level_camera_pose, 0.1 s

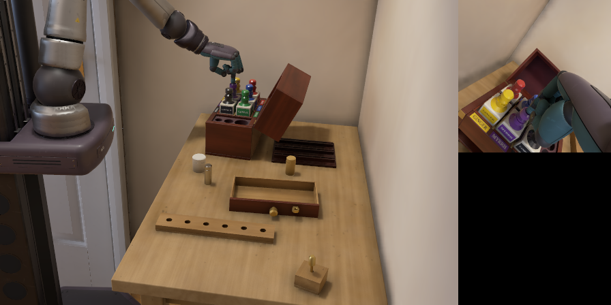R 25 484 1428, 30 95 3, 95 -31 6, 0, tips 21 44 81, 17 47 124, 6 43 74, -10 40 66, -22 39 60. Base. Camera 667, 1 45 89, 100 -3 0
R506621607530595503595469506000t500500500i500500500m500500500r500500500l500500500 B500500500

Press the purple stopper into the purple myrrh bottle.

R506622607530595503595470506000i500499500m500501500
